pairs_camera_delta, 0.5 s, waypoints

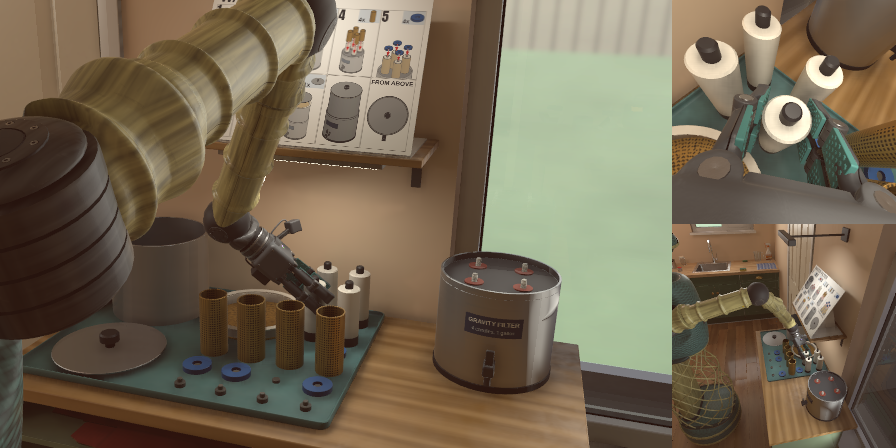R -36 137 1357, 71 63 32, 16 30 -94, 42. Base. Camera 631, 3 -95 -30

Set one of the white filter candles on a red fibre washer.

position x=+7 y=-99 z=-94 rotation rx=+1.4 ry=-29.8 rz=-9.2 grip=-12 | base forward=+0 left=+0 turn_left=+0.0
